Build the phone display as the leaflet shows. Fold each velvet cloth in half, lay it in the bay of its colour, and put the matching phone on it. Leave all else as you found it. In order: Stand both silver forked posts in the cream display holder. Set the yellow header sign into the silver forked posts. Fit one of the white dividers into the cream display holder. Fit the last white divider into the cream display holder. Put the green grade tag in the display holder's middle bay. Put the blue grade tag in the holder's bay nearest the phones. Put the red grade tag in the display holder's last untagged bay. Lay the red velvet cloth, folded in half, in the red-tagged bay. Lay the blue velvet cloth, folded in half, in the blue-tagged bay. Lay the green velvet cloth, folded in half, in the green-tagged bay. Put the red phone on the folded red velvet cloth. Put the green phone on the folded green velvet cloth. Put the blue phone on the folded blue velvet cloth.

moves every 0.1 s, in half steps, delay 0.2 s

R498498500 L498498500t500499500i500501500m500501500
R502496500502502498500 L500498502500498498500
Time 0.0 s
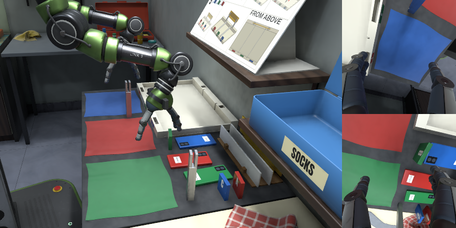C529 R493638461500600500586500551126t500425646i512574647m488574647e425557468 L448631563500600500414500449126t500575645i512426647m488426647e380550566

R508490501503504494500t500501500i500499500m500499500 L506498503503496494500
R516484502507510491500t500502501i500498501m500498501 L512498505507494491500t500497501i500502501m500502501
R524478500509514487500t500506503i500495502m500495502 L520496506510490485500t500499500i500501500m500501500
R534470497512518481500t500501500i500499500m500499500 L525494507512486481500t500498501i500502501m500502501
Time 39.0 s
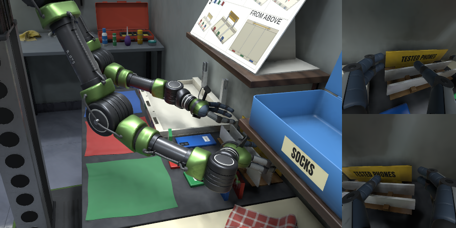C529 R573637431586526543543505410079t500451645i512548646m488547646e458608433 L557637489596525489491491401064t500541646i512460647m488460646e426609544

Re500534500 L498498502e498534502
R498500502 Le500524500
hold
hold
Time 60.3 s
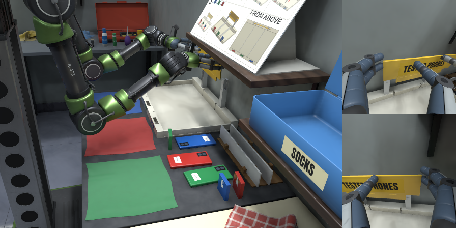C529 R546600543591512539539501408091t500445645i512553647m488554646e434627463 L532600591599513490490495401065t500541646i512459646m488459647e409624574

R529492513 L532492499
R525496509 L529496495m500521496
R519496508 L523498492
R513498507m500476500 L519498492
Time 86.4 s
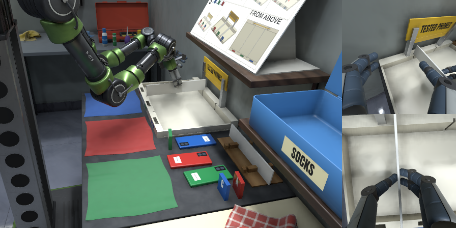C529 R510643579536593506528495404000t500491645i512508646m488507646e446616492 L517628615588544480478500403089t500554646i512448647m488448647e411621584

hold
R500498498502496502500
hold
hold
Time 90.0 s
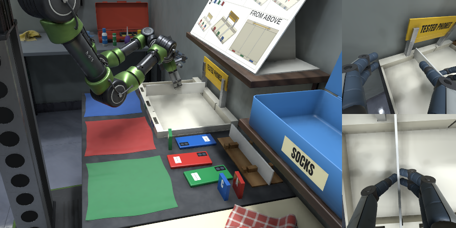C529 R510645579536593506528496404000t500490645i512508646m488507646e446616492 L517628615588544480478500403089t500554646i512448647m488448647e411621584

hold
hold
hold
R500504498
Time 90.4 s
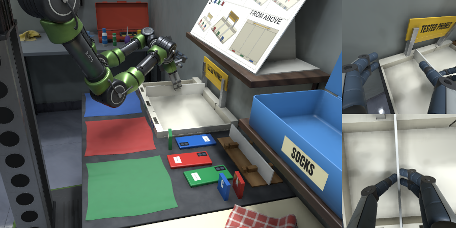C529 R510646579536593506528496404000t500490645i512508646m488507646e446616491 L517628615588544480478500403089t500554646i512448647m488448647e411621584

R500508498
R500512498
R498512498
R498512498
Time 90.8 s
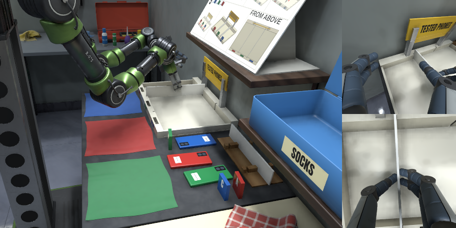C529 R510647579536593506528496404000t500490645i512508646m488507646e446616491 L517628615588544480478500403089t500554646i512448647m488448647e411621584

R498510498
R498508498
R498508498
R498506498
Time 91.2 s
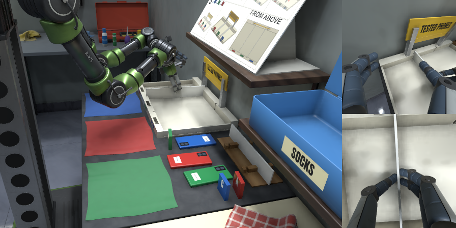C529 R510649579536593506528496404000t500490645i512508646m488507646e445617491 L517628615588544480478500403089t500554646i512448647m488448647e411621584

R498504498
R498504498
R498506498
hold
R498506498500500500500
hold
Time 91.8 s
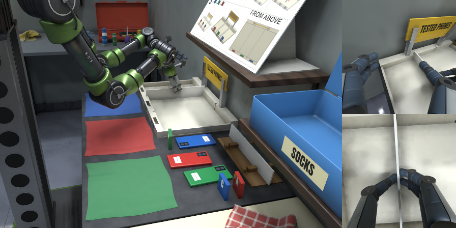C529 R510650579536593507528496404000t500490645i512508646m488507646e445617490 L516628615588544480478500403089t500554646i512448647m488448647e411621584

hold
R498502498
R498500498t500509496i500492496m500491496
R500498498t500503499i500497499m500497499
Rt500499500i500501500m500501500
Rt500498500i500502500m500502500
Rt500497500i500503500m500503500
Rt500496500i500504500m500504500
Rt500491500i500509500m500510500
R498498498
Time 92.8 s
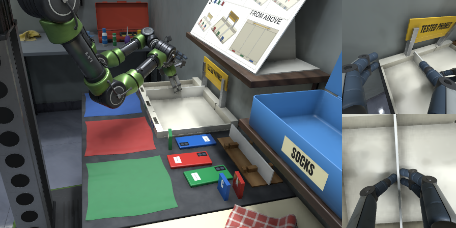C529 R510650579536593506528496404005t500488645i512510646m488509646e445617491 L516628615588544480478500403089t500554646i512448647m488448647e411621584

Ri500506500
hold
Rm500502500
hold
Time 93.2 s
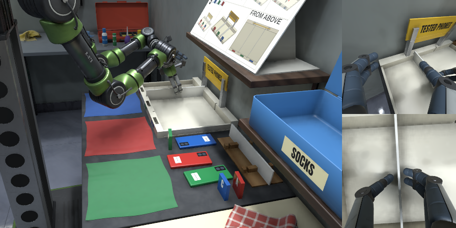C529 R510650579536593506528496404021t500480645i512518646m488518646e445617491 L517628615588544480478500403089t500554646i512448647m488448647e411621584

hold
R498484498
R498468496
R501446492500502500500
R504436480500506500500
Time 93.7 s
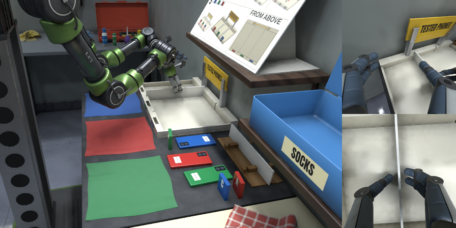C529 R510650579536593506528496404024t500479645i512519646m488520646e445617491 L517628615588544480478500403089t500554646i512448647m488448647e411621584

R515442449502518500500
R525460414504528500500
R531480389506538501500
R536490379506542499500
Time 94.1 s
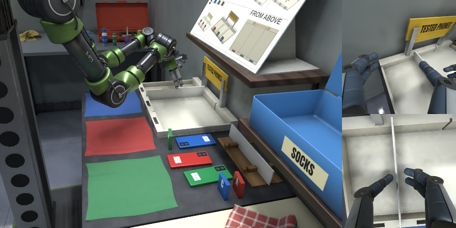C529 R511641576536593506525496403024t500479645i512519646m488520646e446616491 L517628615588544480478500403089t500554646i512448647m488448647e411621584

R537496375504544498500
R537498375504542498500
R537498375504542498500
R537500375504544498500
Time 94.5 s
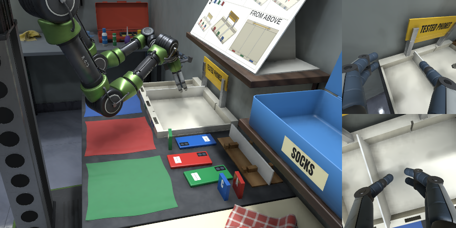C529 R517638557537593501502500400024t500479645i512519646m488520646e443621481 L517628615588544480478500403089t500554646i512448647m488448647e411621584

R537500373506544501500
R539500373506544501500
R543498376504544498500
R548500380502544498500
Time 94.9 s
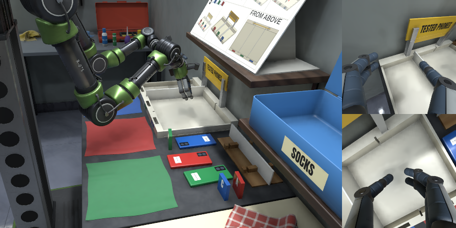C529 R523638536536593495478503403024t500479645i512519646m488520646e439624472 L516628615588544480478500403089t500554646i512448647m488448647e411621584

R555500387502546498500
R563500392502546498500
R567498394502548496500
R569498394500548496500
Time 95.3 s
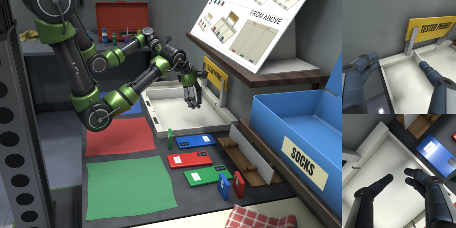C529 R531639516534593488454506412024t500479645i512519646m488520646e438625466 L517628615588544480478500403089t500554646i512448647m488448647e411621584

R569498394500546496500
R569500394500546496500
R569500394500546496500
R569498394502546496500
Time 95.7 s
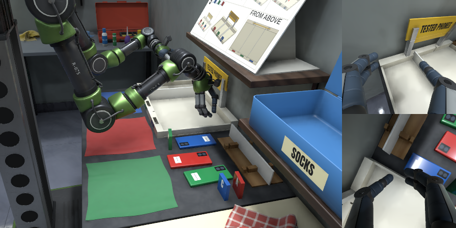C529 R542639498531593480432507427024t500479645i512519646m488520646e441625465 L517628615588544480478500403089t500554646i512447647m488448647e411621584

R569498394502546496500
R569500396502546498500
R566504404500542498500
R561506416500536498500
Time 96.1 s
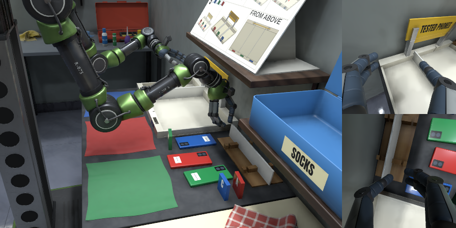C529 R554639481526593474415509448024t500479645i512519646m488520646e448623463 L517628615588544480478500403089t500554646i512447647m488448647e411621584

R553510429498528498500
R548512442500522498500
R538512458500514498500
R527508469500510498500
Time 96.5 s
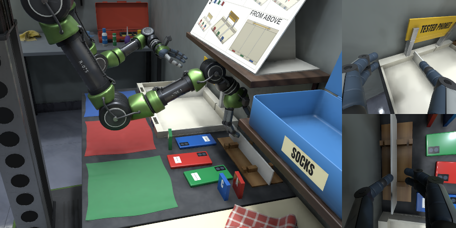C529 R564640466520593469406510468024t500479645i512519646m488520646e457620462 L517628615588544480478500403089t500554646i512447647m488448647e411621584

R516504481
hold
R500500496
hold
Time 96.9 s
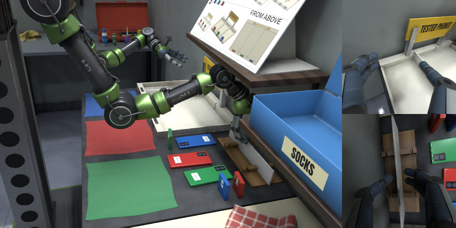C529 R570642460519593468404511475024t500479645i512519646m488520646e461618461 L517628615588544480478500403089t500554646i512448647m488448647e411621584

hold
hold
hold
R498500502
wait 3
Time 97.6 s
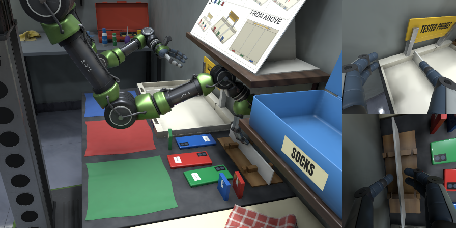C529 R570642459519593468404511475024t500479645i512519646m488520646e461618461 L517628615588544480478500403089t500554646i512447647m488448647e411621584

R500508502
R500518504
R500526504
R500528504
R500526502
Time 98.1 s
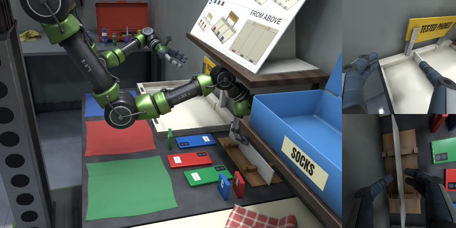C529 R570643460519593468404511475024t500479645i512519646m488520646e461618461 L517627615588544480478500403089t500554646i512447647m488448647e411621584

R498522500
R498516498
R498512498
hold
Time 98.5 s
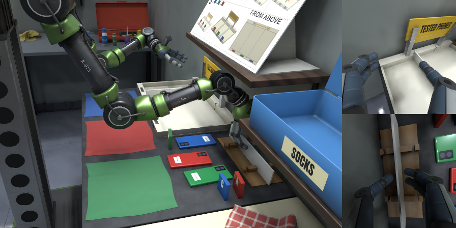C529 R570648461519593468404511475024t500479645i512519646m488520646e460618461 L517628615588544480478500403089t500554646i512448647m488448647e411621584

hold
hold
hold
Rt500505500i500496500m500496500
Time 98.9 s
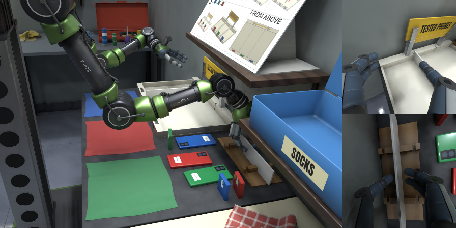C529 R570650460519593468404511475024t500479645i512519646m488520646e459619461 L517628615588544480478500403089t500554646i512448647m488448647e411621584

hold
Rt500505500m500496500
Rt500505500i500496500m500496500
Rt500505500i500496500m500496500
Rt500505500m500496500
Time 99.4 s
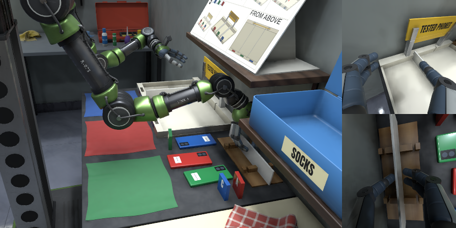C529 R570650460519593468404511475015t500484645i512516646m488516646e459619461 L517628615588544480478500403089t500554646i512448647m488448647e411621584

Rt500505500i500496500m500496500
Rt500505500i500496500m500496500
Rt500505500i500496500m500496500
Rt500499500i500499500m500501500
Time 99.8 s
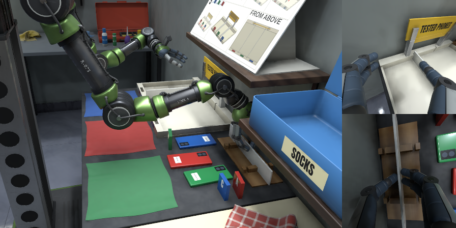C529 R570650460519593468404511475004t500490645i512511646m488512646e459619461 L517628615588544480478500403089t500554646i512447647m488448647e411621584

Rt500505497i500497498m500496498
Rt500511494i500493496m500492496
Rt500515492i500490495m500489495
Ri500490496
R498498500t500513494
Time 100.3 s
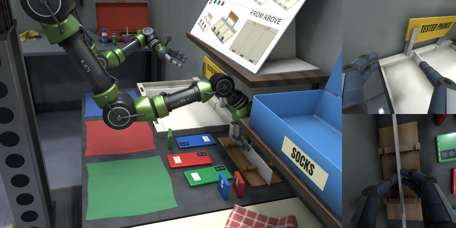C529 R570650460519593468404511475001t500492645i512510646m488511646e459619461 L517628615588544480478500403089t500554646i512448647m488448647e411621584

Rt500512494
Ri500489496
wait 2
R498490500
R498482500
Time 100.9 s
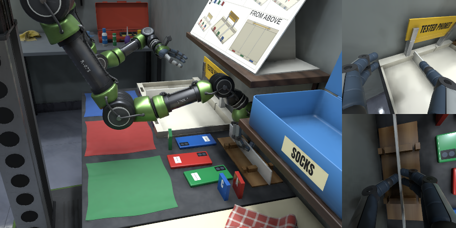C529 R570650460519593468404511475000t500493644i512510646m488510646e459619461 L517628615588544480478500403089t500554646i512448647m488448647e411621584

R498470500
R496464500
R482460498500500498500
R466460497501498494500
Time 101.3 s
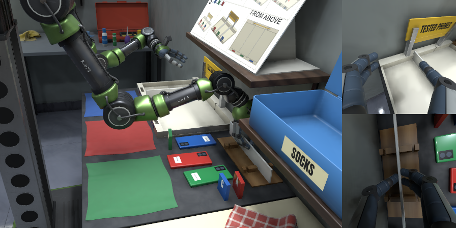C529 R570647461519593468404511475000t500493644i512510646m488510646e460619461 L517628615588544480478500403089t500554646i512448647m488448647e411621584

R444468496503498490500
R428474499503496488500
R424482515503492488500
R430488535503488490500
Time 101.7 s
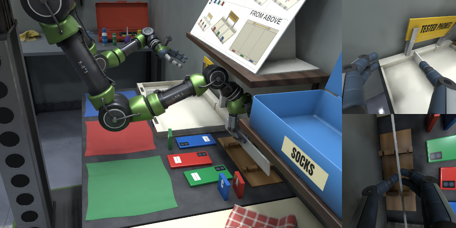C529 R564641460522592469404515474000t500493644i512510646m488510646e456620460 L517628615588544480478500403089t500554646i512447647m488448647e411621584

R440492554503484492500
R447494565503482494500
R449496569502482496500
R449496569502482496500
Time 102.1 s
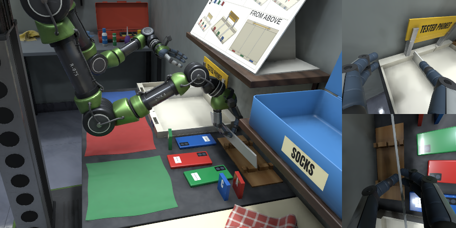C529 R553639467530591472408521468000t500493644i512510646m488510646e443625459 L517627615588544480478500403089t500554646i512447647m488448647e411621584

R451496569503482494500
R451496571503480494500
R453498570502476496500
R455498568500474500500
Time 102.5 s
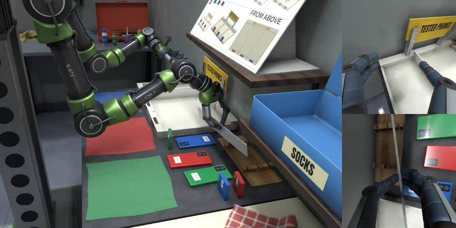C529 R546639479535591477412524459000t500493644i512510646m488510646e436626460 L517628615588544480478500403089t500554646i512448647m488448647e411621584

R455498564500470502500
R458498560498468504500
R460498558498466504500t500511495i500489495m500489496
R460498556498466504500
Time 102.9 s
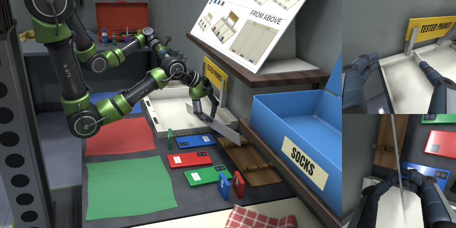C529 R538639490539590482420524446000t500493644i512510646m488510646e430627459 L517628615588544480478500403089t500554646i512448647m488448647e411621584

R460498558498464504500
R460500558498464504500
R462498559496466504500
R462498557496466504500
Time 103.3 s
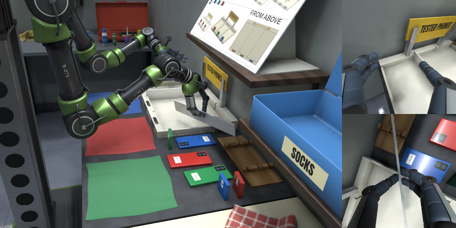C529 R532639500540591488432521430000t500493644i512510646m488510646e428628459 L517628615588544480478500403089t500554646i512448647m488448647e411621584

R462498557496466504500
R462498557498466504500
R467500551498466504500
R473500546496464504500
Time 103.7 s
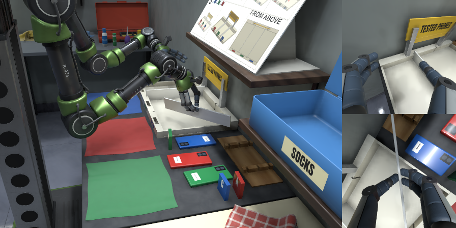C529 R526639510540591494446518417000t500493644i512510646m488510646e427628459 L517628615588544480478500403089t500554646i512448647m488448647e411621584

R478500542496464504500
R482498540496466502500
R482498540496466502500
R482498538494466501500
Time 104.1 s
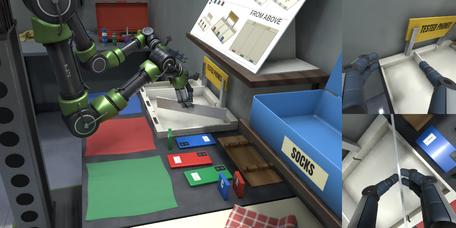C529 R522639519539592499464514408000t500493644i512510646m488510646e428628460 L517628615588544480478500403089t500554646i512448647m488448647e411621584

R482498538494466501500
R482498538496466502500
R484498539496466502500
R484498539496464502500
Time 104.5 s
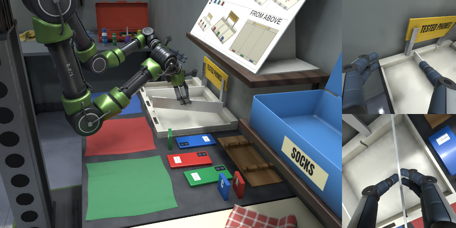C529 R519639526538592503482511402000t500493644i512510646m488510646e430627462 L517628615588544480478500403089t500554646i512447647m488448647e411621584

R482500538494464501500
R484500537494466501500
R489500533496468502500
R495500528498472502500
